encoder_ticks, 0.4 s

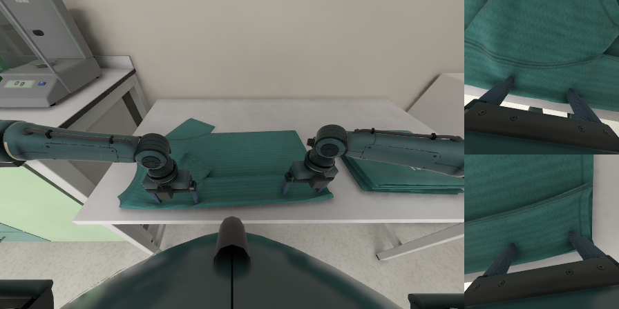R joints 84 57 -99 119 79 -79 59, 385 -227 19, 1 0 -100, 6 -100 0, 105. L joints 95 47 -114 125 82 -72 79, 350 169 19, 0 0 -100, 0 -100 0, 105. Torso joints 255. Base. Head 0 46. Camera 110 0 464, 70 0 -72, 0 -100 0
3002,2702,920,3404,2952,1149,2723,105,3134,2586,756,3471,2977,1232,2943,105,255,0,0,2048,2048,2569

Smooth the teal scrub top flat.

2999,2712,918,3427,2946,1149,2736,105,3144,2588,740,3488,2973,1240,2957,105,255,0,0,2048,2048,2569
